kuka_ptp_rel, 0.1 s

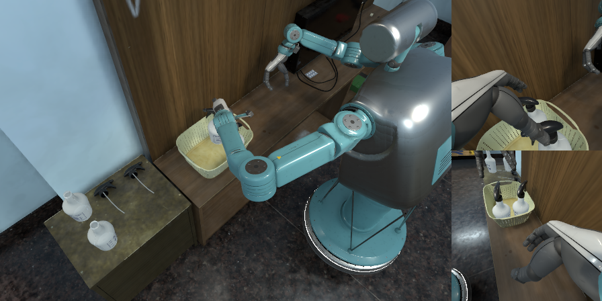R joints 78 8 -46 73 68 -90 12, 580 8 207, -55 10 -83, 63 70 -33, 52, tips 15 11 124, 21 79 126, 4 77 125. L joints 121 84 -117 113 99 -18 15, 579 306 248, 11 -48 -87, -96 16 -21, 96, tips 15 13 123, 21 -105 125, 4 -106 126. Torso joints 69. Base. Camera -46 901 1225, 42 -39 -82, -67 -74 1

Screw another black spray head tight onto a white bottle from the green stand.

R: PTP_REL {A1 0.62, A2 -0.71, A3 -0.98, A4 2.15, A5 -1.41, A6 0.31, A7 -0.14}
R: GRIP(47.9)
R: SET_thumb({thumb_x 0.5, thumb_y -3.2, thumb_z 0.0})
R: SET_index({index_x 0.0, index_y 0.9, index_z 0.0})
L: PTP_REL {A1 -0.87, A2 0.53, A3 -0.02, A4 -0.01, A5 1.66, A6 2.70, A7 1.20}
